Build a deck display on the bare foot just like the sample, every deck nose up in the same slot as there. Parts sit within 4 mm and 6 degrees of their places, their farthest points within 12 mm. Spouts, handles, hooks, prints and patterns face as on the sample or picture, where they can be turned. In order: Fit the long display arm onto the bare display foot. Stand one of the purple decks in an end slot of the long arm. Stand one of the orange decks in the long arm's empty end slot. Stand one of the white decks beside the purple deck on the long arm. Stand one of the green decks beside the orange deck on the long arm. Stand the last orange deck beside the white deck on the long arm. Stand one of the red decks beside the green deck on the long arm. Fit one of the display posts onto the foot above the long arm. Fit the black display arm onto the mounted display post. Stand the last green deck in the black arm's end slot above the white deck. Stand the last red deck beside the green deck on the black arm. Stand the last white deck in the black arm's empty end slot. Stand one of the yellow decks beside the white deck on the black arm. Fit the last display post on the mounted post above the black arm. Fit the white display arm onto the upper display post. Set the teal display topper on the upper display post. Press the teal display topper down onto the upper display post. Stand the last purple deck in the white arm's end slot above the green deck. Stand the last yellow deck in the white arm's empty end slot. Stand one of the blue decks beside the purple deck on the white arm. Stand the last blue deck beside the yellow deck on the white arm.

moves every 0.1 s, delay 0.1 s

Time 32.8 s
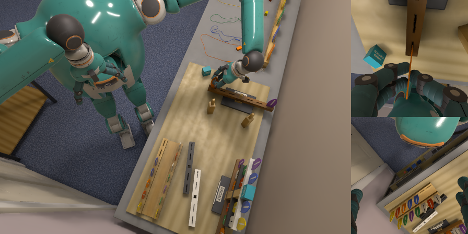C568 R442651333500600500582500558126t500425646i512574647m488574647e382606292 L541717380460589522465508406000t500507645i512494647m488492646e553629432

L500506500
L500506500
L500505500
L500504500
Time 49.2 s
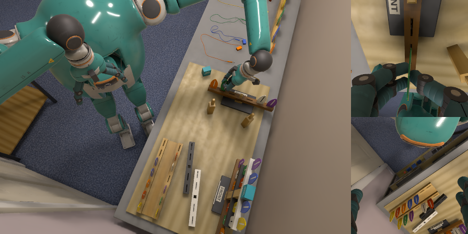C568 R442651333500600500582500558126t500425646i512574647m488574647e382606292 L552717376469593518461505408000t500507645i512493646m488493646e554631432

L500505500
L500505500
L500506500
L500506500
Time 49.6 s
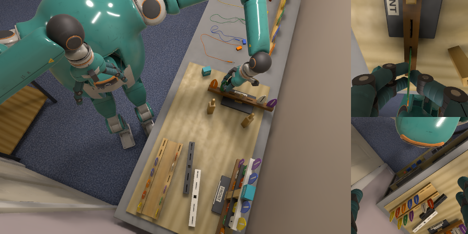C568 R442651333500600500582500558126t500425646i512574647m488574647e382606292 L552719376469593518460504408000t500507645i512493646m488493646e554632431

L500505500
hold
hold
hold
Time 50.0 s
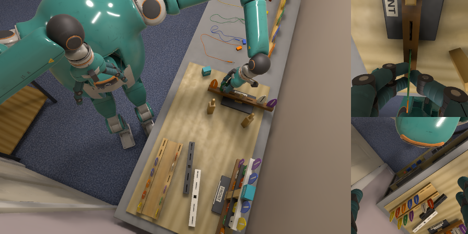C568 R442651333500600500582500558126t500425646i512574647m488574647e382606292 L552721376469593518460504408000t500507645i512493646m488493646e555633431

L500501500t500494498i500504499m500505498
Lt500499500i500501500m500501500
L500501500t500501500i500499500m500498500
L500498500t500503500i500497500m500497500
L500486500t500504499i500496499m500496499
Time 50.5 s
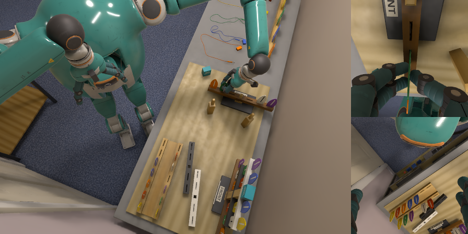C568 R442651333500600500582500558126t500425646i512574647m488574647e382606292 L552721376469593518460504408000t500508646i512492647m488492647e555633431

L499473499t500509500i500492500m500492500
L495467496499497499500t500511500i500490500m500489500
L489468489499494497500t500509500
L478476474498487496500i500495500
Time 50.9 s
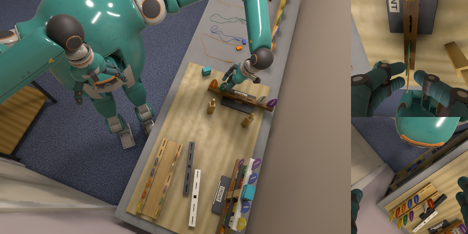C568 R442651333500600500582500558126t500425646i512574647m488574647e382606292 L551712375470594517462504408015t500517645i512484646m488485646e553628433

L467487460498481496500
L460494453499478496500e509513476
L459496451499476496500m500499500e509514468
L459497450499476496500
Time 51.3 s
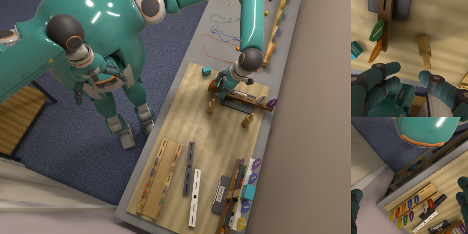C568 R442651333500600500582500557126t500425646i512574647m488574647e382606292 L538705359473596507487504401025t500521645i512480646m488480646e555631427

L458502451500476496500
L460498450499476495500
L459500451500476496500
L459501450500476497500
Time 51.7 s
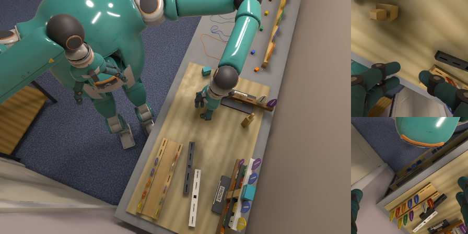C568 R442651333500600500582500558126t500425646i512574647m488574647e382606292 L521704336479598498523503403025t500522645i512480646m488479646e558639408

L459501450501476496500e486511438
L459501450501476496500e479507436
L459501450501476497500e472506438
L458502450502476497500
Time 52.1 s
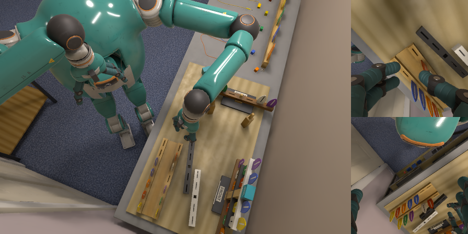C568 R442651333500600500582500558126t500425646i512574647m488574647e382606292 L503704313487599494555502417025t500522645i512480646m488479646e552645380

L459502450502476497500
L458504450503476497500
L459503451503477497500
L461506454503478497500
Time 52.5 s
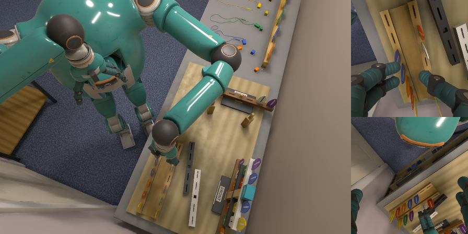C568 R442651333500600500582500558126t500425646i512574647m488574647e382606292 L485705291494600495582502442025t500522645i512480646m488479646e535647353

L466511459503481497500
L478519473503488498500
L491525488502495499500
L498519497
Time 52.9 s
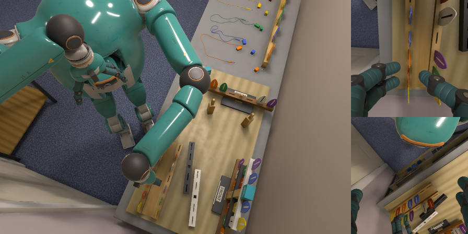C568 R442651333500600500582500558126t500425646i512574647m488574647e382606292 L471710274500600500594500466025t500522645i512480646m488479646e512649337

hold
L500500500499500500500
hold
L501502500t500497500i500503500m500504500
